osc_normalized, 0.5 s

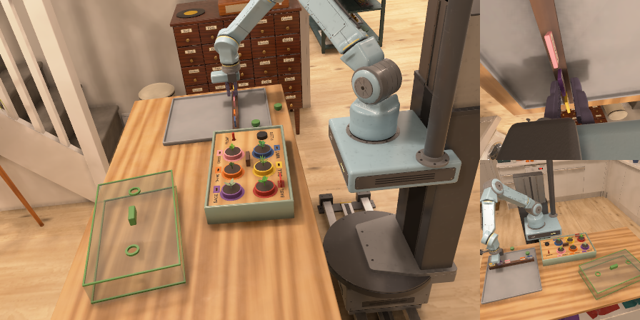R 505 -290 56, 0 0 -100, 100 1 0, 16. Base. Camera 433 1175 760, 5 -82 -57, -99 2 -11

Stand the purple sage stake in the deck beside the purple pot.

[0.000, 0.000, 0.000, 0.000, 0.000, 0.000, 1.00, 0.000, 0.000, 0.000]
